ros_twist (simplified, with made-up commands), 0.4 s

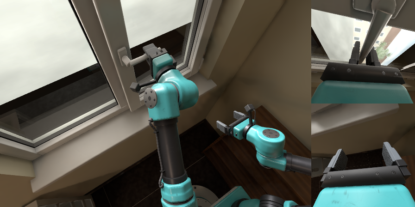R 477 -211 1257, 81 1 -59, -3 -100 -6, 94. L 763 25 1563, 100 -6 0, 0 1 100, 19. Camera 408 215 1957, 40 -24 -88, -52 -85 -1

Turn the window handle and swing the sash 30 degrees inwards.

right_twist: {linear: {x: 0.000, y: 0.000, z: 0.000}, angular: {x: 0.00, y: 0.00, z: 0.00}}
right_gripper: {position: 0.094}
left_twist: {linear: {x: -0.147, y: -0.040, z: -0.005}, angular: {x: 0.00, y: 0.01, z: 0.42}}
left_gripper: {position: 0.000}
